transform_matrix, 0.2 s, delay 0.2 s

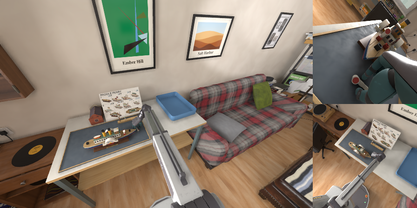R 743 95 27, 9 3 -100, -28 96 0, 7, tips 15 29 122, 15 66 123, 6 36 87, -8 31 78, -18 32 70. Base. Camera 37 143 812, 77 -26 -58, -32 -95 0
matrix: -0.956 -0.279 0.094 0.743 -0.277 0.960 0.029 0.095 -0.098 0.001 -0.995 0.027; gripper: 0.007; thumb: 0.015 0.029 0.122; index: 0.015 0.066 0.123; middle: 0.006 0.036 0.087; ring: -0.008 0.031 0.078; little: -0.018 0.032 0.070
base: 0.000 0.000 0.000

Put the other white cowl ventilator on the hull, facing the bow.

matrix: -0.956 -0.278 0.094 0.743 -0.277 0.960 0.029 0.095 -0.098 0.001 -0.995 0.024; gripper: 0.008; thumb: 0.015 0.028 0.122; ring: -0.009 0.031 0.077; little: -0.018 0.032 0.071
